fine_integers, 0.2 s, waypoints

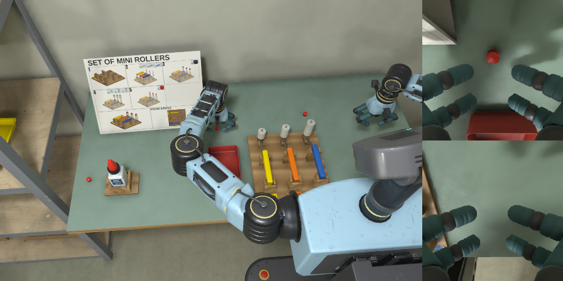R 468 -221 987, 0 0 -100, 0 -100 0, 28, tips 19 -22 109, 19 22 109, -19 22 109, -19 -22 109. L 566 309 870, 0 0 -100, 0 -100 0, 34, tips 19 25 110, 19 -25 110, -19 -25 110, -19 25 110. Base. Camera -212 357 1992, 54 -2 -84, -6 -100 -2
46830,-22075,98713,-31416,-52,31,2782,1857,-2213,10879,1857,2190,10881,-1857,2177,10865,-1857,-2161,10879,56599,30924,86993,31395,-40,51,3421,1864,2502,10995,1857,-2539,11035,-1857,-2488,10980,-1857,2475,10959,0,0,0

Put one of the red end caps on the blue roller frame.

46849,-22053,98707,-31423,-52,31,2819,1857,-2247,10878,1857,2212,10884,-1857,2156,10842,-1857,-2140,10857,56631,30887,84818,31396,-47,56,2966,1864,2202,10895,1857,-2239,10835,-1857,-2088,10880,-1857,2075,10859,-1,8,-3
